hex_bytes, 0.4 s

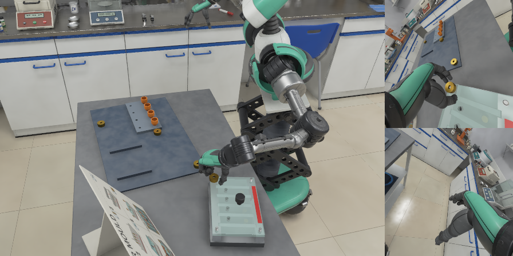R 48 638 1676, 0 100 0, -100 0 2, 96, tips 15 -12 123, 21 106 124, 4 106 125, -13 107 122, -28 104 102. L 92 772 746, 0 100 0, 64 0 -77, 40, tips 15 -19 124, 23 -75 125, 6 -75 126, -10 -41 64, -21 -39 60. Base. Camera 844, 2 61 79, 100 -3 0

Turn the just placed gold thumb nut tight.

8008008008008008000008008008008008008008008008008008008008008008008027FF76280080080098380A7F18008008008007FF817803800800814800800800800800800
